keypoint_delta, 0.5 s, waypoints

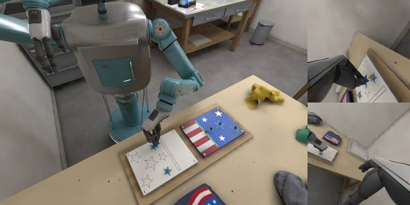R -319 261 432, 0 100 0, 12 0 -99, 96, tips 15 -12 123, 21 106 124, 4 106 125. L -8 544 274, 16 90 -40, 83 10 54, 0, tips 15 -39 125, 17 -50 125, 7 -44 64. Camera 615, -2 75 66, 100 2 0

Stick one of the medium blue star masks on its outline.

R500500500500500500500500500t500500500 L423506458497500498497500498t502486495i501506497m500500500
